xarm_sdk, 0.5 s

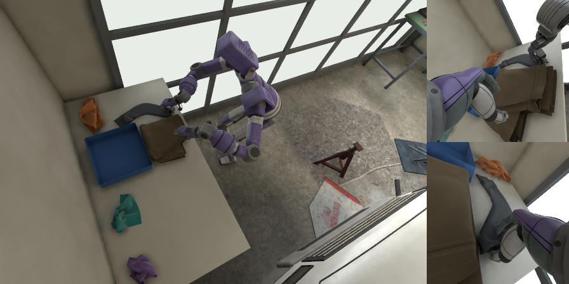R 586 -25 22, 0 0 -100, 92 -40 0, 42, tips 15 19 124, 21 75 125, 4 75 125, -12 75 122. L 526 265 164, 15 -8 -99, -85 50 -17, 51, tips 15 -14 124, 21 -80 126, 4 -80 126, -12 -81 122. Base. Camera 680 972 1469, -22 -43 -87, -97 20 15
right.set_servo_cartesian([586.0, -25.4, 21.9, 179.8, -0.1, 66.6])
right.set_gripper_position(369)
right.move_thumb(14.9, 18.7, 124.4)
right.move_index(21.0, 75.4, 125.2)
right.move_middle(4.0, 75.4, 125.4)
right.move_ring(-12.4, 75.5, 121.5)
left.set_servo_cartesian([526.2, 265.3, 163.7, -170.2, 0.2, -120.4])
left.set_gripper_position(456)
left.move_thumb(15.2, -13.5, 124.2)
left.move_index(21.0, -80.1, 125.7)
left.move_middle(3.8, -79.9, 125.5)
left.move_ring(-12.4, -80.6, 121.7)
base.move(0.0, 0.0, 0.0)

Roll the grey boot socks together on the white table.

right.set_servo_cartesian([585.9, -25.4, 14.1, 179.8, -0.1, 67.1])
right.set_gripper_position(368)
right.move_thumb(15.4, 18.3, 123.9)
right.move_index(21.0, 75.2, 125.2)
right.move_middle(3.9, 75.3, 125.5)
left.set_gripper_position(458)
left.move_thumb(15.4, -13.4, 124.2)
left.move_index(21.0, -79.6, 125.7)
left.move_middle(3.8, -79.3, 125.5)
left.move_ring(-12.4, -79.9, 121.7)
